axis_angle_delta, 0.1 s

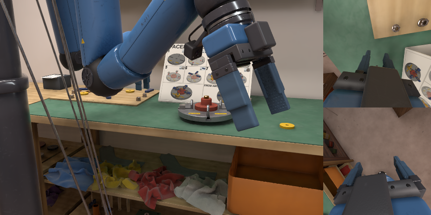R 196 -576 224, 14 -43 -89, -95 -31 0, 94. L 420 300 92, 0 -1 -100, 93 36 0, 39. Base. Camera -117 -852 337, 46 85 -26, 88 -48 -1

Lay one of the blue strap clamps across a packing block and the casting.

right position: 0.0 0.0 0.0
left position: -2.4 6.2 -1.0; rotation: 0.06 0.01 -1.00 9.5
base: 0.0 0.0 0.0
